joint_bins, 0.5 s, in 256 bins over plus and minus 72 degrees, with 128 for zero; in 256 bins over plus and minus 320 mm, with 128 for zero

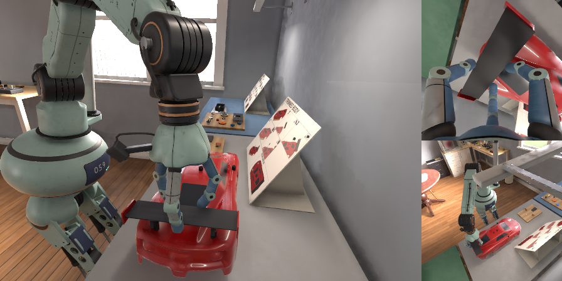R joints 37 38 74 3 58 -128, 487 -375 186, 5 -8 -100, -1 100 -8, 56, tips 0 -41 147, 28 20 146, -27 19 146. Torso joints 287. Base. Camera 559 -661 432, -10 92 -38, 99 13 4

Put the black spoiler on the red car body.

128 127 127 128 130 128 191 128 119 128 138 133 128 117 133 128 128 128 128 128
